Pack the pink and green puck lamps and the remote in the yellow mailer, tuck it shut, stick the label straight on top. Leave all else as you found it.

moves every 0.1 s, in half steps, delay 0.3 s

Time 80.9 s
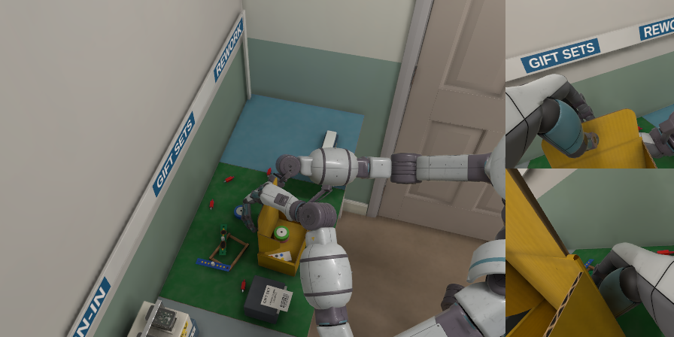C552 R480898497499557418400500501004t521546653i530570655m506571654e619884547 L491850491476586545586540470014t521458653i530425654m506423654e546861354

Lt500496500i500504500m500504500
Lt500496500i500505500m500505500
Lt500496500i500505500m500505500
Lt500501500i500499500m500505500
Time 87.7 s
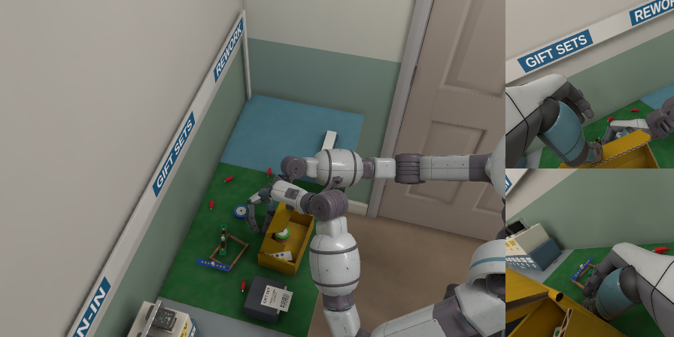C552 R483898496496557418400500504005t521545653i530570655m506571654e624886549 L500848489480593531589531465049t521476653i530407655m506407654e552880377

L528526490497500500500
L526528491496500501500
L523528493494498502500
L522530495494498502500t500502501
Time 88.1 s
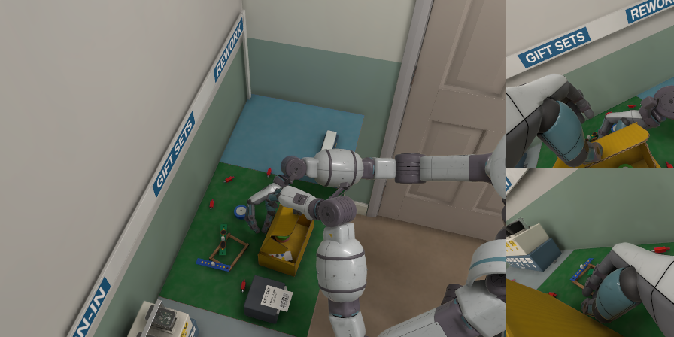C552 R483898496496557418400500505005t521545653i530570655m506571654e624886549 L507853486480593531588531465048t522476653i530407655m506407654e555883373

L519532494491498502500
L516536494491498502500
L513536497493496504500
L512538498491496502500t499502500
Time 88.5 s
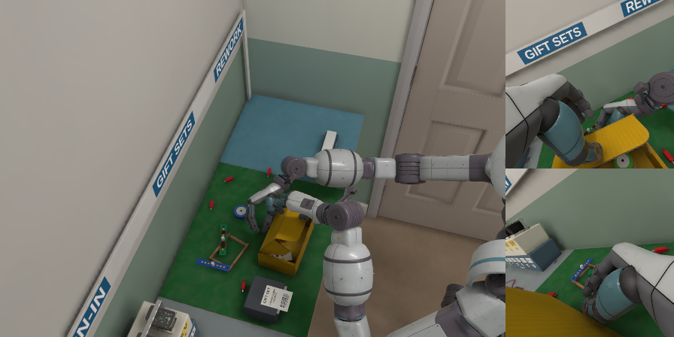C552 R483898496496557418400500505005t521545653i530570655m506571654e624886549 L512859485478594527588531465048t521476653i530407655m506407654e558886370

L506538500490496503500e505504496
L498538504488496505500e500500497
L494538505488496505500t499501499
L492538506491498505500t499498499i500502499m500501500
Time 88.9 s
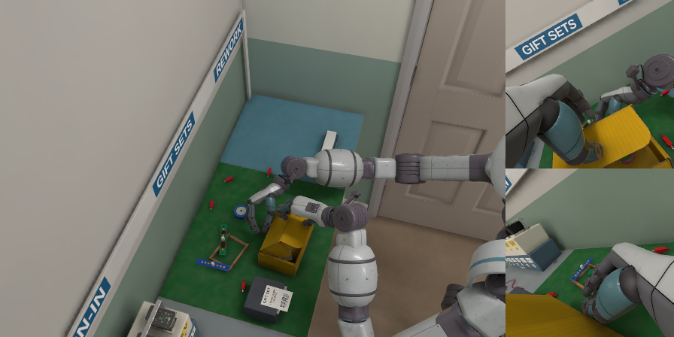C552 R483898496496557418400500505005t521545653i530570655m506571654e624886549 L515866484476595521588531465049t522476654i530407655m506407654e561888369

L495532504500498516500t500495499i500503499
R500500500 L502524499509500526500t500490499i500505499m500502500
L506520495512500532500t501484498i500509499m500504499
L507520496513500534500t502478496i500514498m500506499
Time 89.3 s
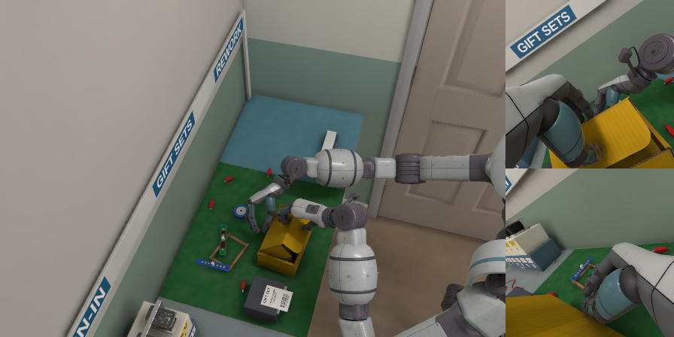C552 R483898496496557418400500505004t521546653i530570655m506571654e624886549 L514875484471595513588532465049t521478653i530409654m506408654e561889369

L509520498514500532500t502478495i500514497m500506498e545524454
Rt501499501 L509522498514500532500i500513497m500506499e546522456
L510524497513500534500t501490498i500511498
L510526497513502534500t501494499i500507499m500502500
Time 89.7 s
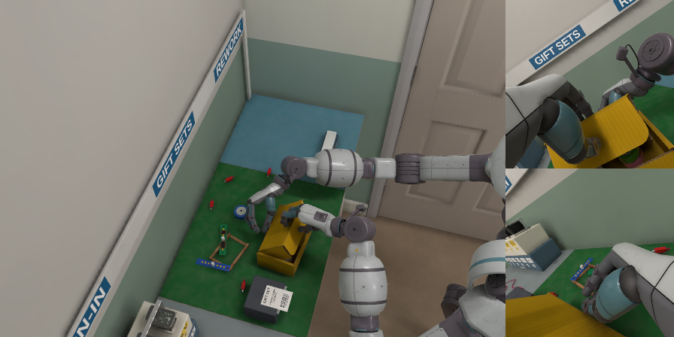C552 R483898496496557418400500505003t521546653i530570655m506571654e624886549 L514878484450584520578554469030t522464652i530415654m506412653e569894361

Rt501496501 L512530495513502531500t501499500i500503499m500500501
L515534496512500529500t500501501i500501500m500499501
Rt502494501 L509526498507500520500
Rt502494501 L503512500i500501500m500499500
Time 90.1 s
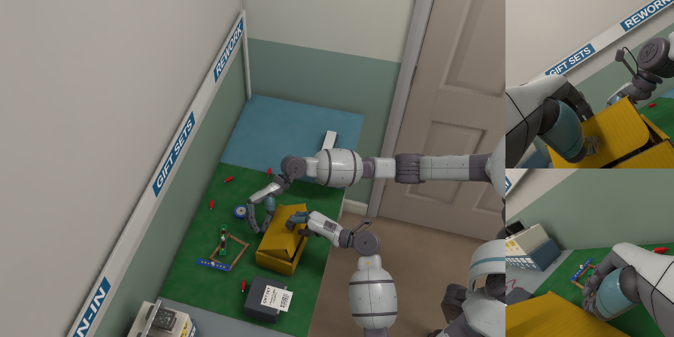C552 R483898497496557418400500504001t521549653i530570655m506571654e624886549 L516882483435571526566570474029t521465652i530416654m506415653e579899353

Rt502494501 Lt501501500i500499500
Rt502493502 Lt501502500m500499500
L496500501502500499500
L496500498495502488500t500500501e481486496
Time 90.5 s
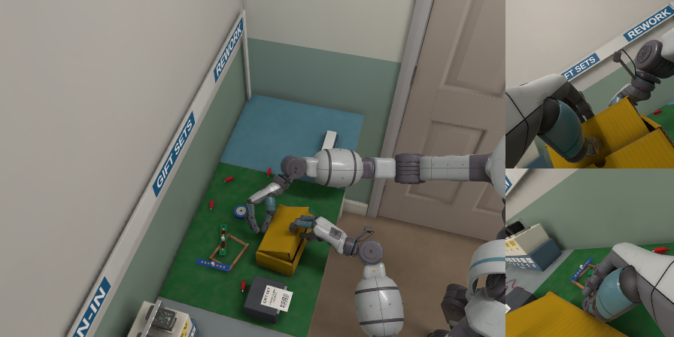C552 R483898497496557418400500504002t521548653i530570655m506571654e624886549 L518886482426560529556580477031t521466653i530416654m506414654e587903349

Rt502494501 L496502495492504478500t500500501m500499500
L498500494490504472500t500501500i500499500m500498500
Rt502496501 L502502496488502471500t500500499i500501500m500499500
L506502498488500471500t500501500i500499500e463482515
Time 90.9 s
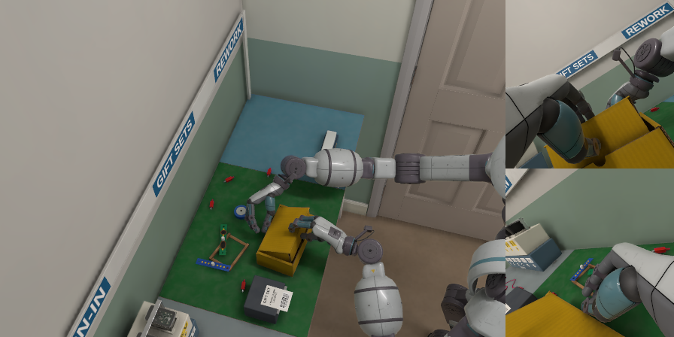C552 R483898496496557418400500504004t521545654i530570655m506571654e624886549 L518886482428563529559577476033t521468653i530415654m506413654e586902349

Rt501498500 L506506498490500472500t500502500i500498500m500498500
Rt501500500 L507514496492500481500i500498500m500499500
Rt500501500 L510524497494500490500t500501500m500501500
Rt499502500 L507528496496500493500
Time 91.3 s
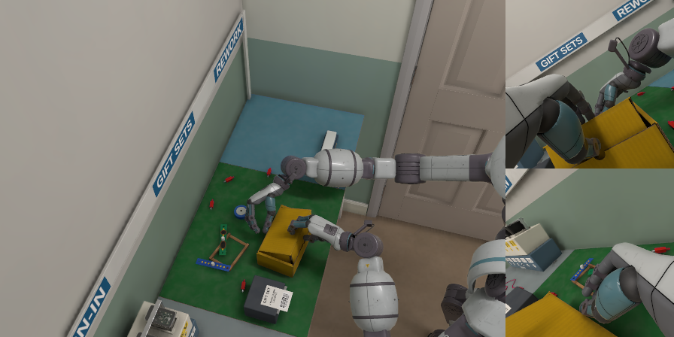C552 R483898496496557418400500504008t523542654i530570655m506571654e624886549 L519887481445580523574559469035t521468653i530414654m506412654e579898350

Rt499503499 L506528498498500494500t500501500i500499500m500499500
Rt499503499 L504524499498500494500t500502500i500500501m500502500
L503520500i500501500m500501500
Rt499501500 L500516500t501498500
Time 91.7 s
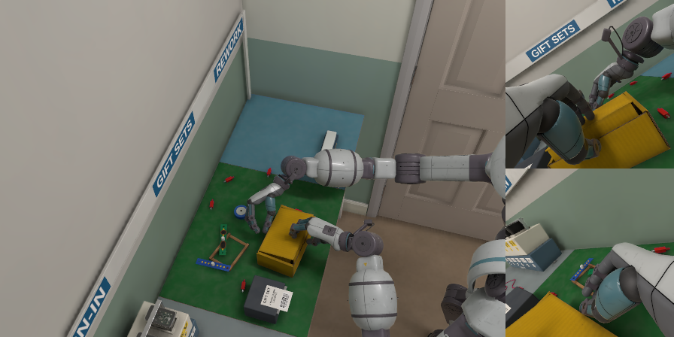C552 R483898496496557418400500505007t523543654i530570655m506571654e624887549 L521892480452585520579552467038t521470653i530412654m506411654e578898351

L500514500500500497500t501494499i500503499m500502499
L500508500t500501500i500500501m500502500
Lt500503501i500499501m500503500
Li500499500
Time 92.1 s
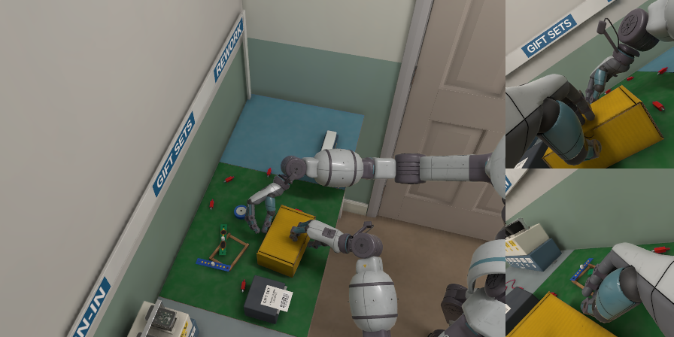C552 R483898496496557418400500505004t522546653i530570655m506571654e624887549 L522897480454587519580550466038t521470653i530413654m506411655e580899351

Lm500503500
R498500501 L500498500
R491498505 L503484497e489492499
R484494509501500502500 L508468494t500497500i500501500m500503500
R488484508505496503500 L509462482498500501500m500501500
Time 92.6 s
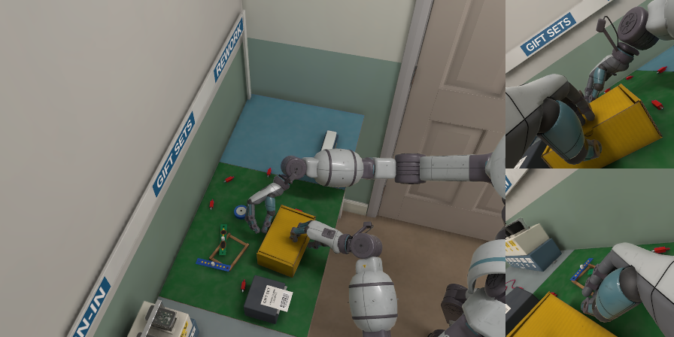C552 R483898496496557418400500505004t521546653i530570655m506571654e624886549 L522897480455587520580549466039t521472653i530413654m506412655e580899351

R497474505511492507500 L508466469497498503500t501491498i500504499m500503499
R504460507518488511500 L507480444497496505500t500499500i500502500m500501500
R508450509522484513500 L504500421498494507500e524472420
R511444509523482515500 L502508407498492510500e531462403
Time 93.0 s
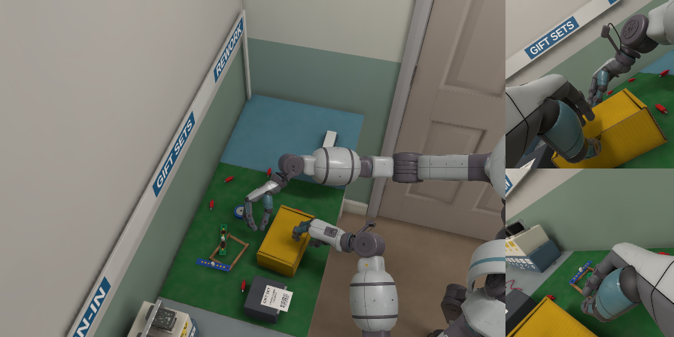C552 R481896498497559419400498503004t521546653i530570655m506571654e622885549 L523891477454587519580549466034t521469653i530414654m506415655e578897350

R516442510524480516500 L502506401496490511500e536456404
R530442511526480518500 L504502400493488514500e539456410
R546442511526480518500 L502494401491486518500e538456418
R566448510524480516500 L505488404490482522500e536460431
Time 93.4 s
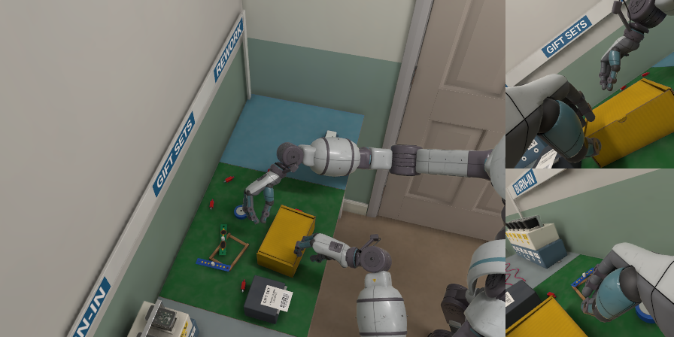C552 R483886500499571430401488490004t521546653i530570655m506571654e619879553 L524890460448584515578554469032t521468653i530416654m506416655e582891335

R579448509524480516500 L503480408489480525500e532464442
R579452509523482515500 L504476415489478527500e527470454
R572458507519484513500 L504476421489478527500e524476464
R555466506515486508500 L502476428489478525500e521478472
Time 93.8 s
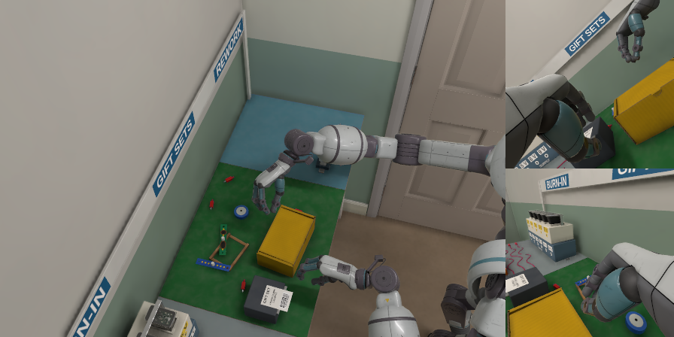C552 R494874503497583445406479473004t521546653i530570655m506571654e623873562 L524888438436576504573563474032t521468653i530416654m506416655e590881316

R538478505510490505500 L500480435490480522500e517480477
R518486503504494502500 L500484450494484518500e511486482
L500490466495488512500
L500494482
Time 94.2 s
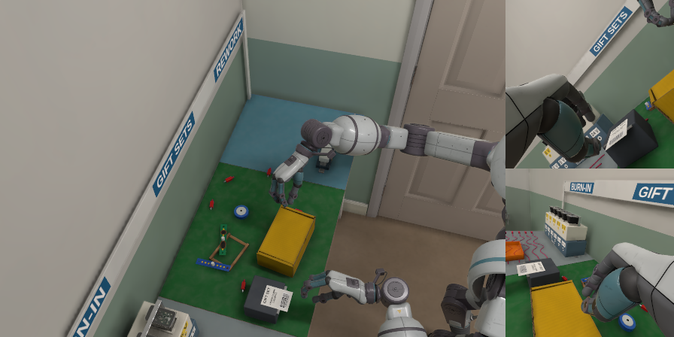C552 R508866505495590457412476460004t521546653i530570655m506571654e631871571 L524881421423563489563574479032t521468653i530416654m506416655e595874306

hold
hold
hold
hold
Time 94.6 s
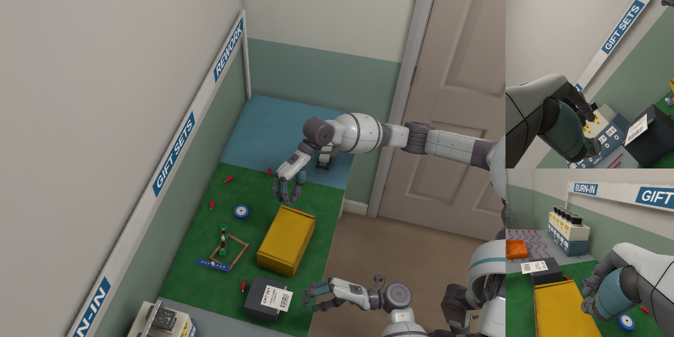C552 R509865505495591458413476458004t521546653i530570655m506571654e632870572 L524879414419556483559578481032t521468653i530416654m506416655e597871303

hold
R499500498
hold
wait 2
L495516507501500507500
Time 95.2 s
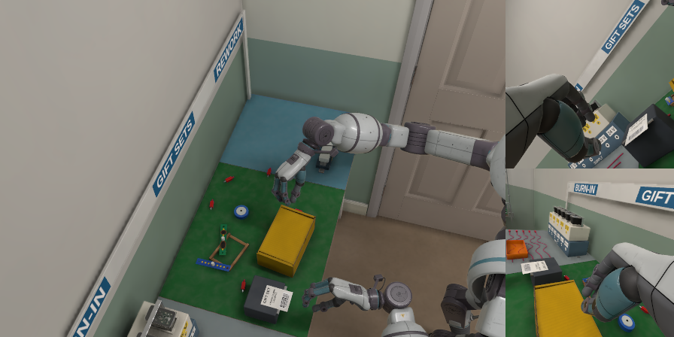C552 R509865505495591458412476458004t521546653i530570655m506571654e632870572 L524879414419556482559578481032t521468653i530416654m506416655e597871303

L488534513504500515500
L481554521507498520500
L477566525508498525500e521560537
L475570529508500528500e516556541
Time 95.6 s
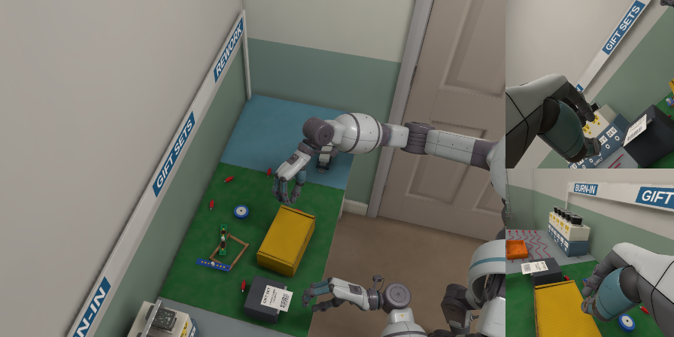C552 R509865505495591458413476458004t521546653i530570655m506571654e632870572 L523881415418554482556581482032t521468653i530416654m506416655e597872304

L472564529508502525500e511550541
L465546524506502516500e501538536
L460524518e489522527
L461508512501500502500e486510520
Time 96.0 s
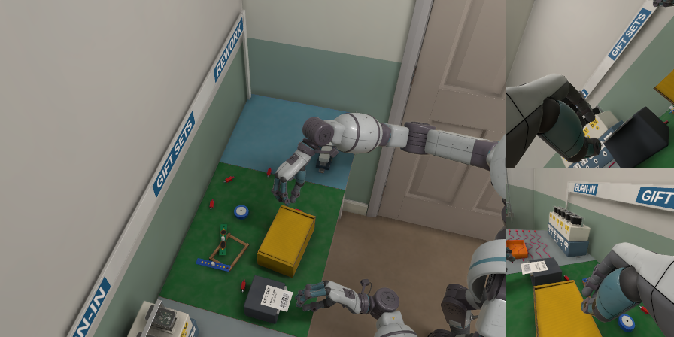C552 R509865505495591458412476458004t521546653i530570655m506571654e632870572 L518894420409539485541590487032t521468653i530416654m506416655e602884311

L469504510
L475502508
L480502507
L487500503
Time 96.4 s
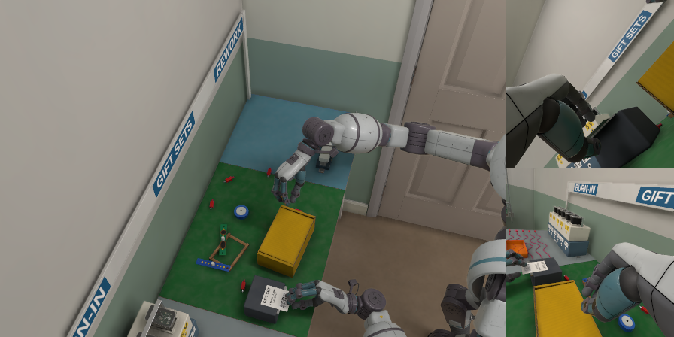C552 R509865505495591458412476458004t521546653i530570655m506571654e632870572 L510899424407534486536593489032t521468653i530416654m506416655e601891318

hold
hold
Lt500498500i500501500m500502500
Lt500495500i500504500m500505500
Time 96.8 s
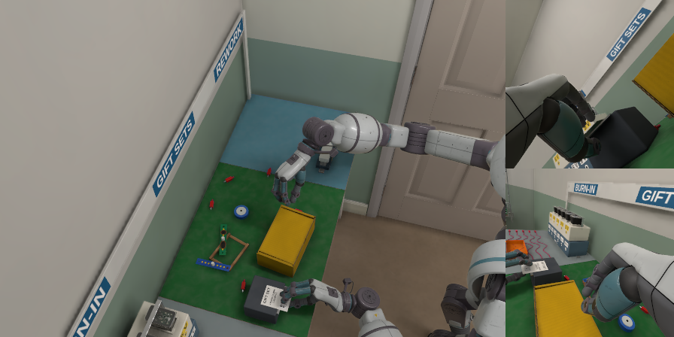C552 R509865505495591458412476458004t521546653i530570655m506571654e632870572 L506899425407534486536593489032t521468653i530416654m506416655e599892320

Lt500495500m500505500
Lt500495500i500504500m500506500
Lt500495500i500504500m500505500
Lt500495500i500504500m500506500
Lt500495500i500504500m500506500
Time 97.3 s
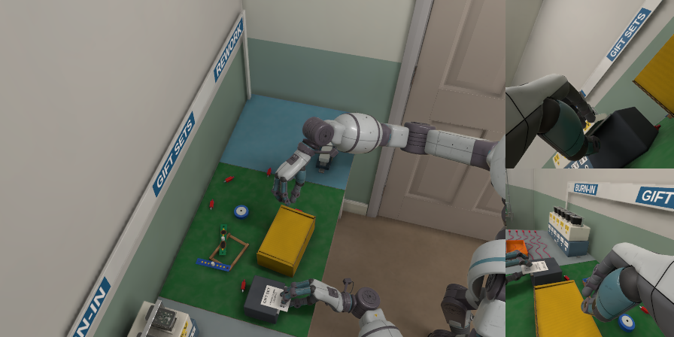C552 R509865505495591458412476458004t521546653i530570655m506571654e632870572 L506899425407534486536593489025t522464653i530419654m506420655e599891320

Lt500495500i500504500m500506500
Lt500495500i500504500m500506500
Lt500495500i500505500m500506500
Lt500495500i500505500m500505500
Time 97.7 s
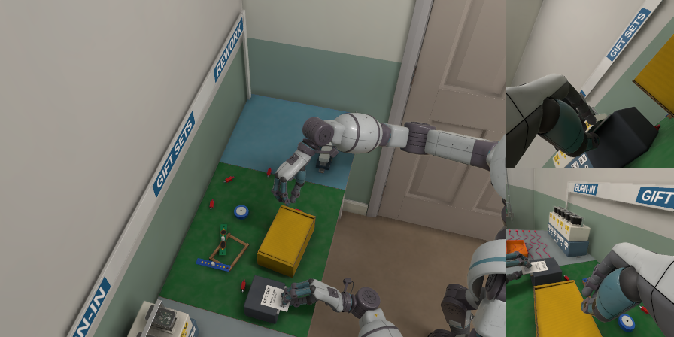C552 R509865505495591458412476458004t521546653i530570655m506571654e632870572 L506899425407534486536593489013t522459654i530423654m506427655e599891320

Lt499495500i500505500
L500498500t499499499i500505500m500501499
L500490500t500498499i500502500m500502499
L500480500t500492497i500504498m500505498
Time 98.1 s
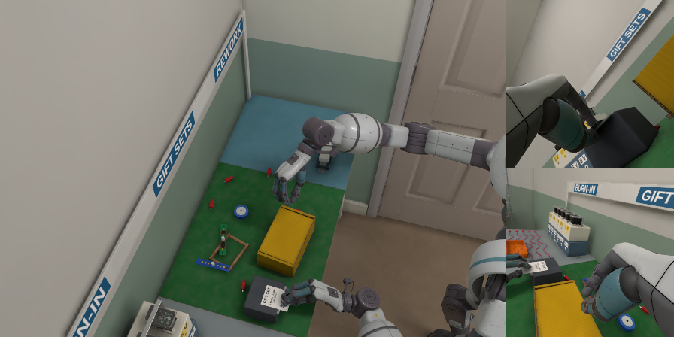C552 R509865505495591458412476458004t521546653i530570655m506571654e632870572 L506899425407534486536593489001t522453654i530429655m506434655e599891320

L500474500t501485495i500506497m500506497
L502472499t502481494i499510496m501507497
L502462499e488486492
L500454500e484482493
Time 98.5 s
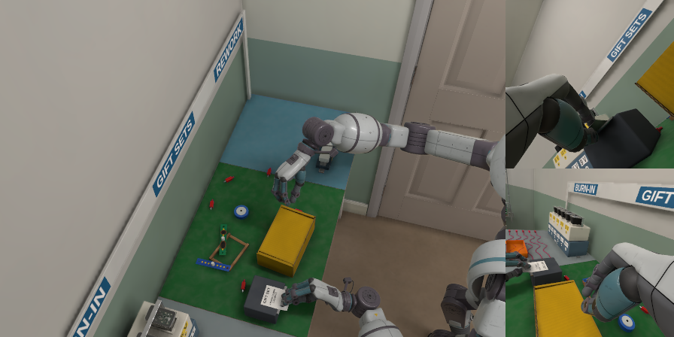C552 R509865505495591458412476458004t521546653i530570655m506571654e632870572 L506897425407534486536593489000t522452653i530432655m506435655e599891320

L500446500i500510496m500507496
L500444500
L500450500t501487495i500509496m500506497
L500462500t501490496i500507497
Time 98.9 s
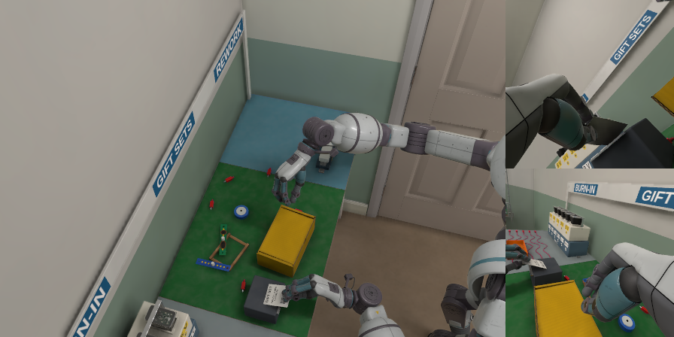C552 R509865505495590458413476458004t521546653i530570655m506571654e632870572 L506889425407534486536593489000t522449653i529433654m506435655e597888318

L500480500m501505498
L500494500498500501500
Li500506498
hold
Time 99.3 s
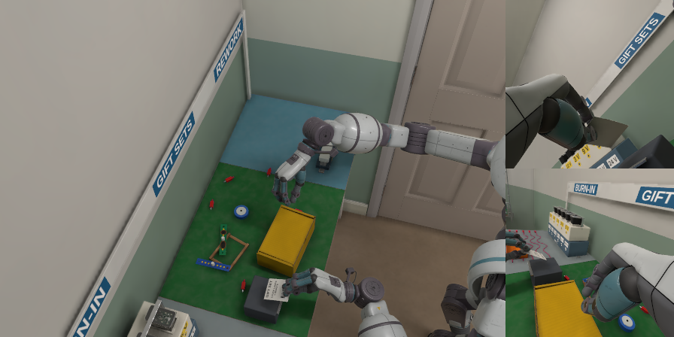C552 R509865505495590458412476458004t521546653i530570655m506571654e632870572 L506878425407535486536593489000t522450653i530433654m506435655e595886318

L500500503
L503498519
L507496539500502500500e489522530
L512496563500504500500e485534550
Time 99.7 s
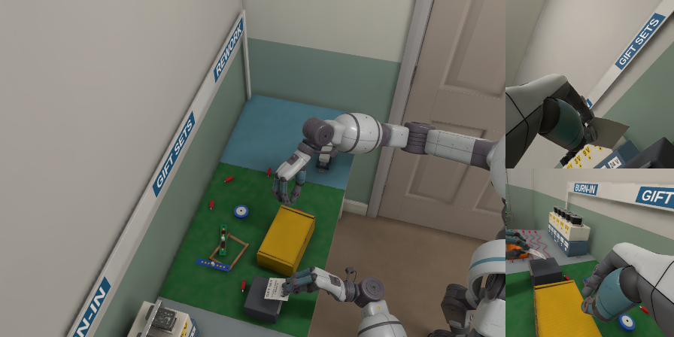C552 R509865505495591458412476458004t521546653i530570655m506571654e632870572 L506878425407534485536593488000t522450653i530433654m506436655e594886318

L513492583500506500500e484546568
L516492596500506500500e483552582
L517492601500506500500t501488496i499507497e481550589
L517490604500508500500t501489497e484546592
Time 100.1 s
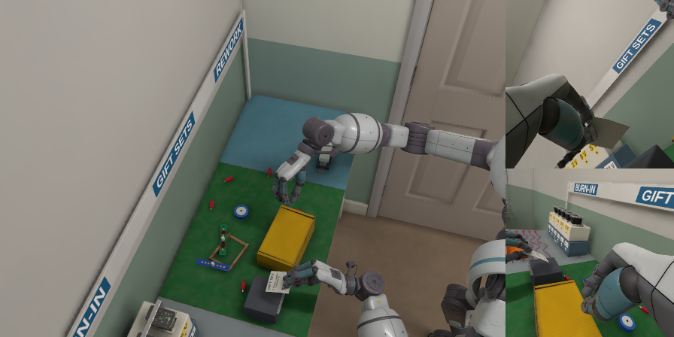C552 R509865505495591458412476458004t521546653i530570655m506571654e632870572 L508877433407534487535593488000t522450653i530433654m506436655e593891324

L517490604500508500500e485540594
L517490604500508500500t501488496m500505497e485532594
L517490601500508500500t501489496i500506498e485528591
L515496589t501488496i500507497e489522583
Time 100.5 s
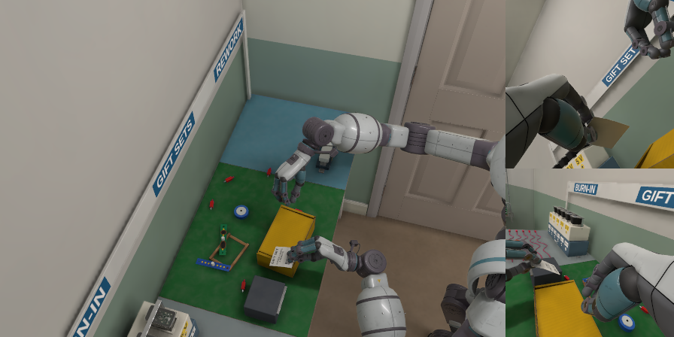C552 R509865505495591458412476458004t521546653i530570655m506571654e632870572 L511875455406534491535593486000t522450653i530433654m506436655e589902344

L512504573500506500500t501490497i500507498e493516566
L506516545e502508533
L503530516t501488496i500508497m500506497e508506506
L501522502t501489496i500507497m500505498e507502496
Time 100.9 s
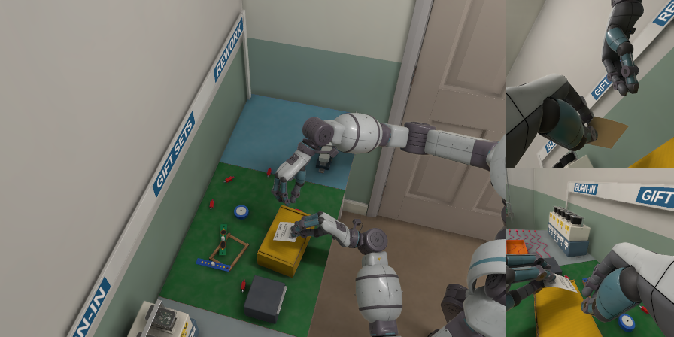C552 R509865505495591458412476458004t521546653i530570655m506571654e632870572 L515874477406534494535593485000t522450653i530432654m506435655e587909364

Le502500496
hold
L500502500
hold
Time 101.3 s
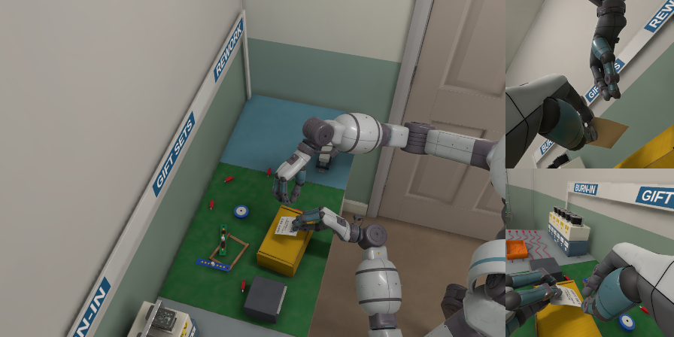C552 R509865505495591458412476458004t521546653i530570655m506571654e632870572 L516878483406534496534593484000t522450653i530433654m506435655e588910368

L500512500498500501500
L500522500494500502500
L500528503493500504500
R499502498 L500528503493500504500
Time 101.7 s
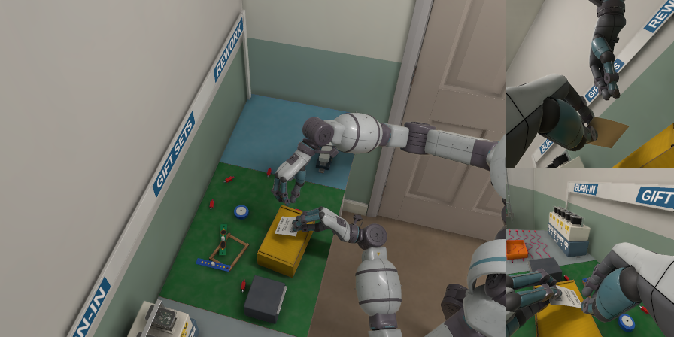C552 R509865505495591458412476458004t521546653i530570655m506571654e632870572 L516878483406534496534593484000t522450653i530433654m506435655e588910368

R492510488501500504500 L501530502493500504500
R486520475504500507500 L501528502493500504500e498496491
R478532458506500510500 L498528501491500502500
R472542448507500515500 L498524501493500504500t500492497i500505498m500504498
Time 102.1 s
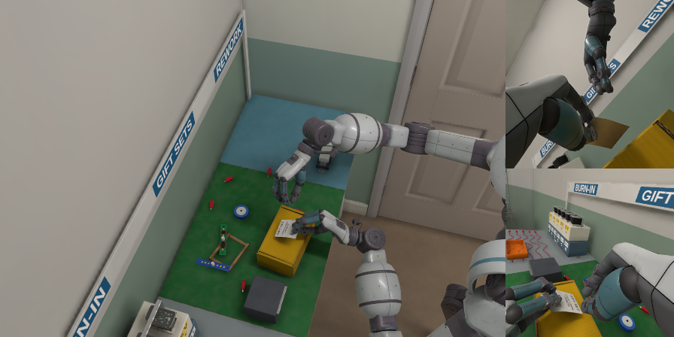C552 R509865505495591458412476458004t521546653i530570655m506571654e632870572 L516883483405532495532593480000t522450653i530433654m506435655e589910367

R471556444507500518500e495530473 Lt500497499i500502499m500501499
R476558447507500518500 L498500501t500501500i500499500m500499500
R490556467505502512500 L498492501
R503550485 L498492501t500501500i500499500m500499500
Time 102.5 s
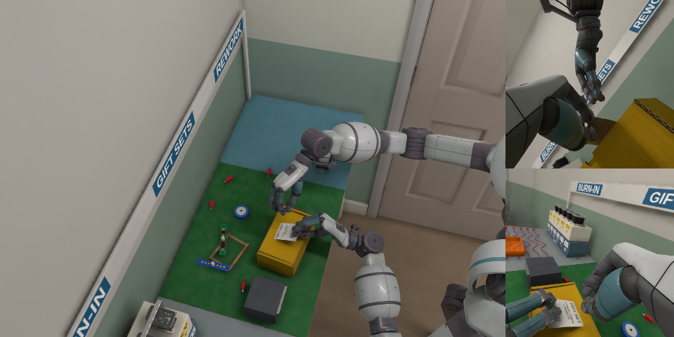C552 R504872497488591461415471457004t521546653i530570655m506571654e630874567 L516889483404529493529592474000t522450653i530433654m505435655e589910365

R506538495 L498494501t500501500i500499500m500499500
R504526499 L497494503t500503500i500497500m500497500
R500520500 L497496503t500508500i500493500m500492500
R498518501 L498496501t500512500i500491501m500489500
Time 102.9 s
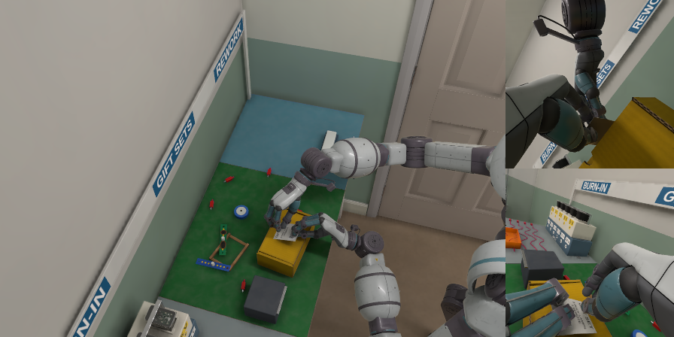C552 R501884489481592465417466456004t521546653i530570655m506571654e631880563 L516889483404528493529592474000t522451653i530431654m505434655e588910366

R498516501 Lt500511500
R500516503 Lt500508500i500497501
R501516504 Lt500505500i500501500
R500518503 Lt499502500i500501500
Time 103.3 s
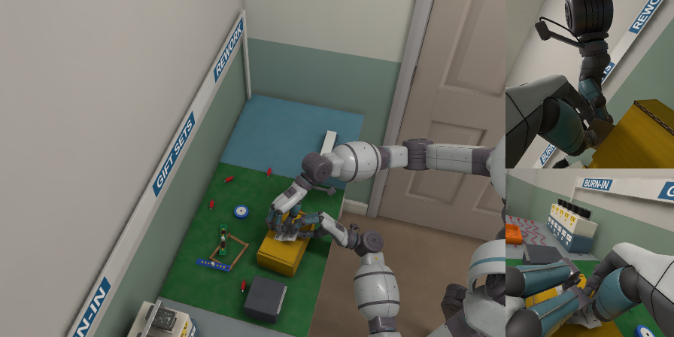C552 R501889489480591465417465456004t521546653i530570655m506571654e633882562 L515887484404528493529592474012t522459653i530425654m505427655e588910366

R498516501t499496501 Lt499499500
Lt499497500
Rt498494501 Lt499496500
Rt497493502 Lt499496500
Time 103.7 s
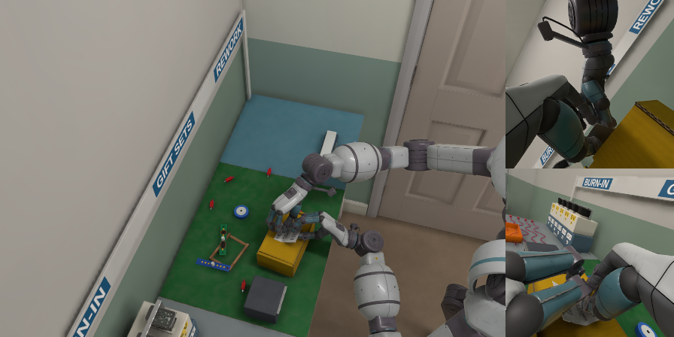C552 R502890490480591465417465456000t523550652i530570655m506571654e633883562 L516887484404528493529592474025t522467653i530423655m505422655e588910366

Rt497492502 Lt499496500
Rt497491502
Rt497490502 Lt499497500
Lt499497499
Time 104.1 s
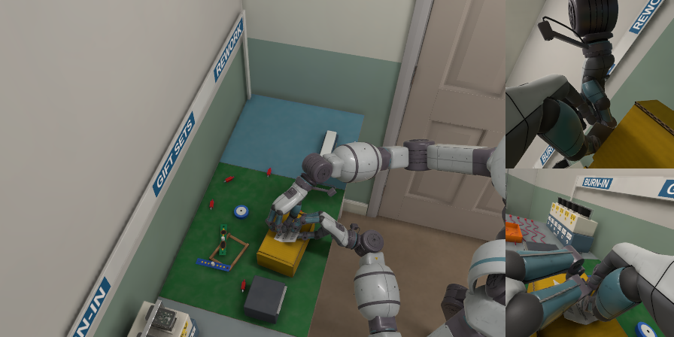C552 R502890490480591465417465456000t523550652i530570655m506571654e634883562 L515887484404528493529592474022t522465653i530423655m505422655e588910366

Rt496489503
hold
Rt496488503 L504500499
L510500497t499498499
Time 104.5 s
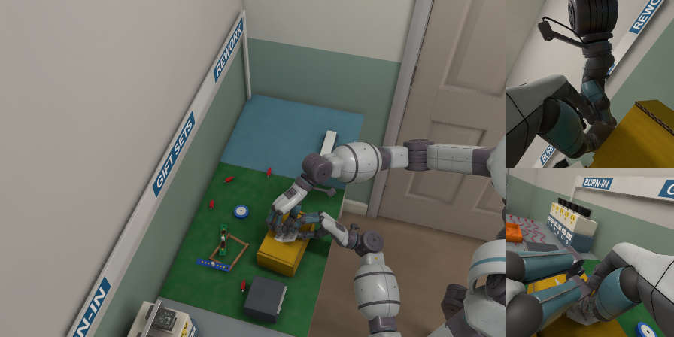C552 R501890490480591465417465456001t523549652i530570655m506571654e633883562 L515887484404528493529592474019t522462654i530423655m505422655e588910366

Rt496488502 L513500494t499497499
Rt495487502 L513498494t498496499
L513500494t500499500
Rt495486503 L512502495t500501501
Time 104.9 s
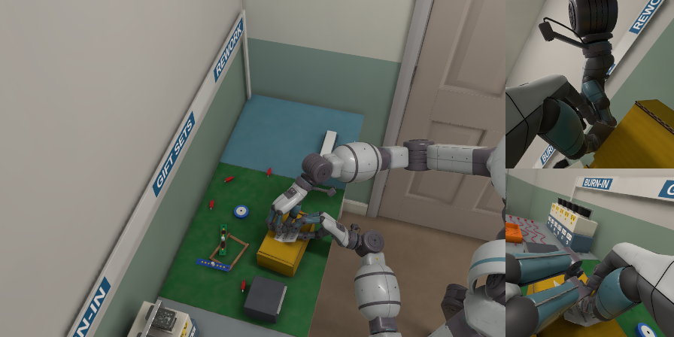C552 R501890490480591464417465456001t522548653i530570655m506571654e633883562 L516887483404528493529592474021t522464654i530423655m505422655e589910366

L510504497
Rt496486503 L509502495
Lt501500500
Rt496485503 L500502500
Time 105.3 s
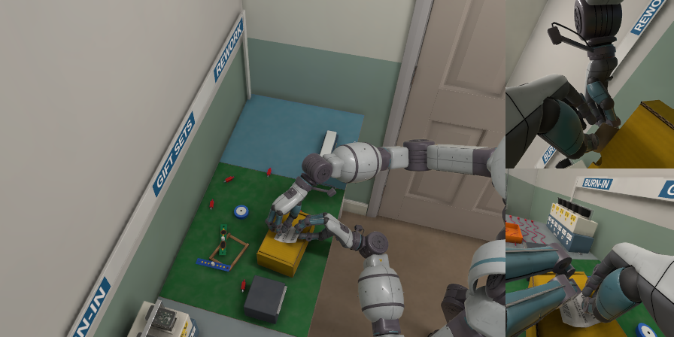C552 R501890490480591464417465456002t522548652i530570655m506571654e633883562 L519887482404528493529592474018t521461653i530423655m505422655e590911364

hold
Rt496484503
L498500501
Rt495484503
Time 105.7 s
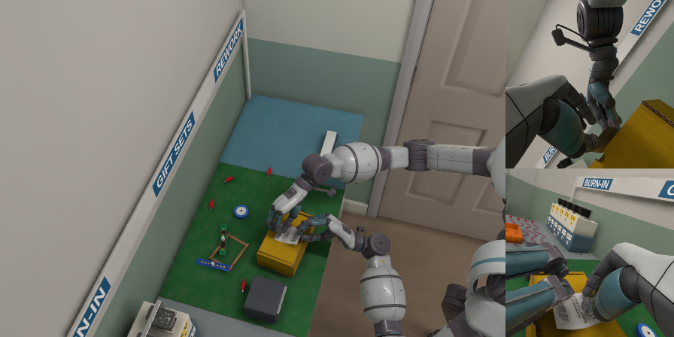C552 R501890490480591464417465456002t522548653i530570655m506571654e633883562 L521887481404528493529592474018t521461653i530423655m505422655e591911363

hold
Rt495483503 L497502503
hold
hold
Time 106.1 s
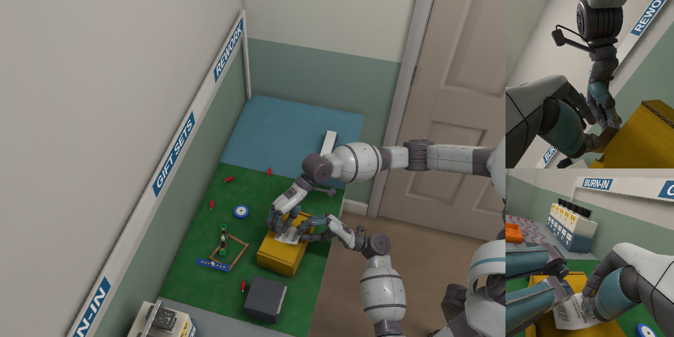C552 R501890490480591464417465456002t522547653i530570655m506571654e633883562 L521887481404528493529592474018t521461653i530423655m505422655e591911363

Rt495483503
Rt495482503
L502502499e495496497
L507502496
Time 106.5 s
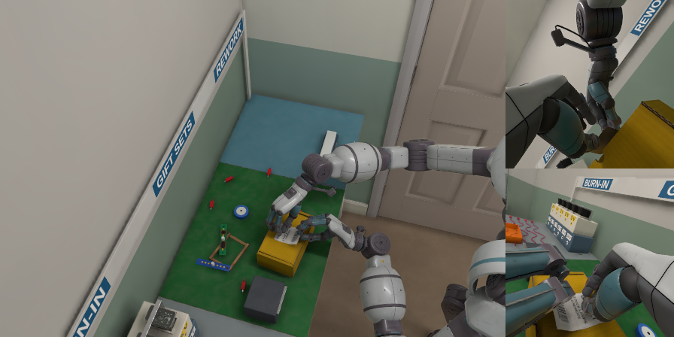C552 R501890489480591464417465456003t521547653i530570655m506571654e633883562 L521887481404528493529592474018t521461653i530423655m505422655e591911364

L513500494
Rt495481503 L516500491
R500512503 L515498487500500497500t500503500i500497500m500498500
R498500501 L513496481500498494500t500506500i500494500m500494500
